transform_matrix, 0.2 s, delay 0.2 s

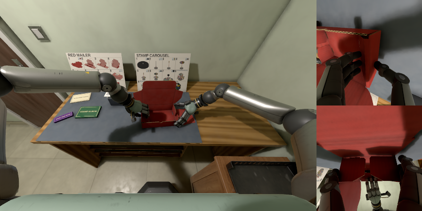R 558 -112 47, -5 78 -62, -99 -10 -4, 126, tips 0 -83 141, 23 76 146, 0 76 146, -23 78 144. L 536 100 74, 20 -32 -93, -5 94 -34, 28, tips 0 20 143, 23 -27 146, 0 -25 145, -23 -28 146. Base. Head 0 48. Camera 134 -1 610, 67 0 -75, 0 -100 0
right matrix: 0.096 -0.994 -0.052 0.558 -0.618 -0.101 0.780 -0.112 -0.781 -0.043 -0.624 0.047; gripper: 0.126; thumb: 0.000 -0.083 0.141; index: 0.023 0.076 0.146; middle: 0.000 0.076 0.146; ring: -0.023 0.078 0.144
left matrix: -0.979 -0.052 0.198 0.536 -0.115 0.939 -0.323 0.100 -0.170 -0.339 -0.925 0.074; gripper: 0.028; thumb: 0.000 0.020 0.143; index: 0.023 -0.027 0.146; middle: 0.000 -0.025 0.145; ring: -0.023 -0.028 0.146
base: 0.000 0.000 0.000
head: 0.000 0.838

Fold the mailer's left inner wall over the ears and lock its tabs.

right matrix: 0.100 -0.994 -0.054 0.557 -0.617 -0.104 0.780 -0.110 -0.781 -0.044 -0.623 0.047; thumb: 0.000 -0.080 0.142; index: 0.023 0.076 0.145; middle: 0.000 0.075 0.146; ring: -0.023 0.076 0.145
left matrix: -0.952 0.064 0.300 0.532 -0.112 0.838 -0.534 0.105 -0.285 -0.542 -0.791 0.086; gripper: 0.034; thumb: 0.000 0.024 0.144; index: 0.023 -0.028 0.146; middle: 0.000 -0.029 0.147; ring: -0.023 -0.031 0.147
